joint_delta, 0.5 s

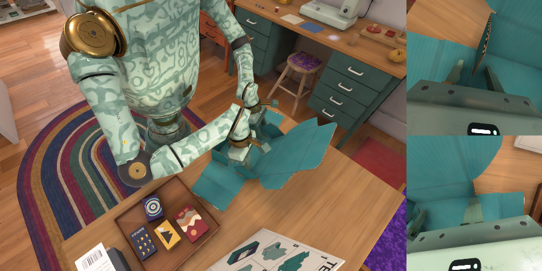R joints 47 29 -65 106 68 -107 97, 463 -119 99, 33 2 -94, 1 -100 -1, 0. L joints 33 28 -67 102 36 -89 93, 446 111 18, 50 -1 -86, -1 -100 1, 49. Torso joints 391. Base. Camera 523 -515 746, -31 52 -79, 86 51 0

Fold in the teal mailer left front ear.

R463510480536467502531500 L497500497489491514498501 B500500500
